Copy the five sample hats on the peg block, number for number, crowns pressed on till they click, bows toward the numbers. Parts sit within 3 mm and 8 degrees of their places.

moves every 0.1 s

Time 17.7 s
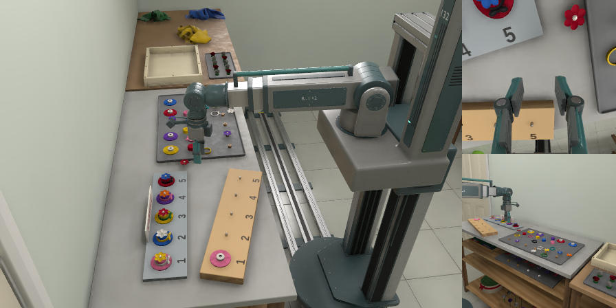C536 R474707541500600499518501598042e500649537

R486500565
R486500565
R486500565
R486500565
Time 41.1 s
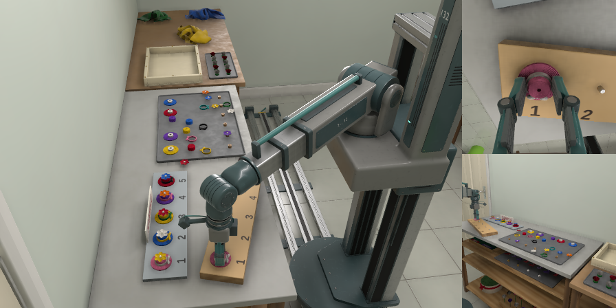C536 R494719439500600500504500600035e513658455

hold
R500501500500500500510
hold
hold
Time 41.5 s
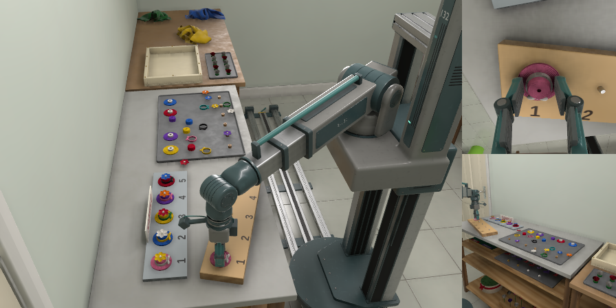C536 R494719439500600500504500600044e513659455

hold
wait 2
R500490500
R500479503
R499472516
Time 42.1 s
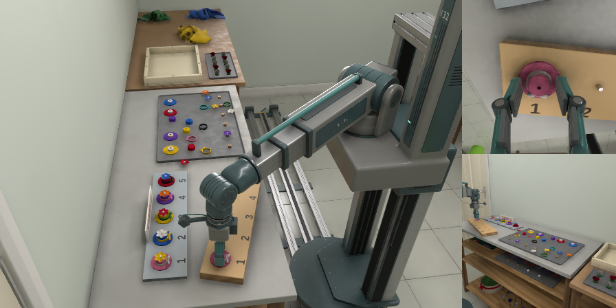C536 R494717439500600500504500600045e513656455

R499472532
R498479550500501499500
R497485561
R496493567500502500500
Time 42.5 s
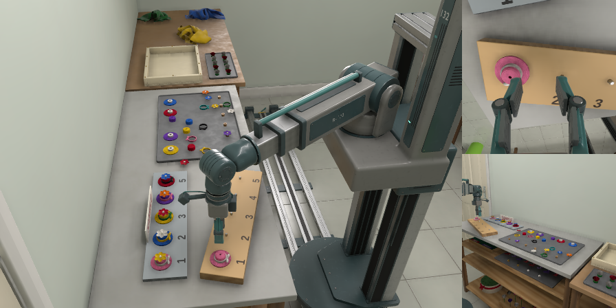C536 R493708454500600500504500600045e514649468

R496496569
R496499570
R496500570501501500500
R496500570501502500500
